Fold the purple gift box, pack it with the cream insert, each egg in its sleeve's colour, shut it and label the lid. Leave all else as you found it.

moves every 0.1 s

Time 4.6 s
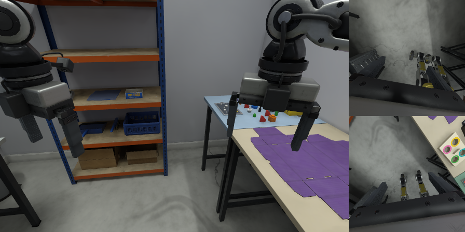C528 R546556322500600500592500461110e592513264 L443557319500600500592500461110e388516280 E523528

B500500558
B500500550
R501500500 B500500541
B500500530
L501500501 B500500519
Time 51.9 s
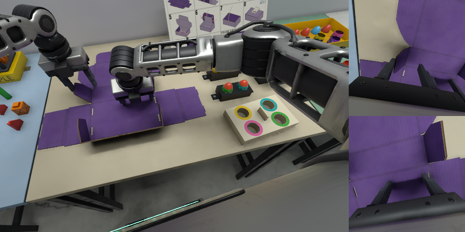C557 R470621340494596526597500524080e544556320 L429609346506600502597494524060e405542278 E483557

L529497508
L528502508500500499485
L523508507501500495500
L517513505502500490490
L510519504503500487500
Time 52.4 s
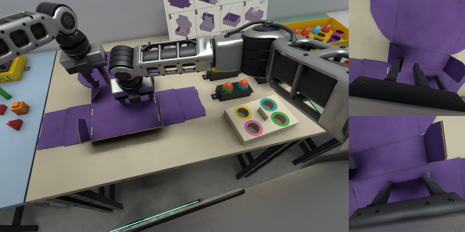C557 R470621340494596526597500524080e544556320 L442610349513599503596487523035e411544281 E483557

L505523503503500486495
L502522502503500487500
L501518501503500489500
L500511501502500493500
L499504501500500498507
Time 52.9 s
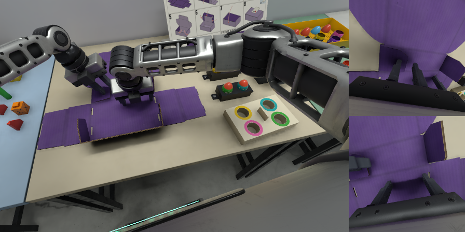C557 R470621340494596526597500524080e544556320 L444618350533594509592466522029e408552277 E483557

L494497501494501506500
L485491500489501512496
L480486500488501513500
L474488498487501513488
L468492496487502513500
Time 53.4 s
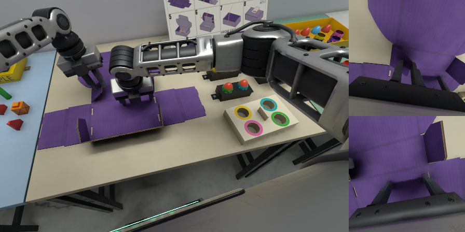C557 R470621340494596526597500524080e544556320 L437613349516598492596486524020e417546284 E483557

L466496495487502512480
L478498497492501508500
hold
L499501501499500500500
R501512499
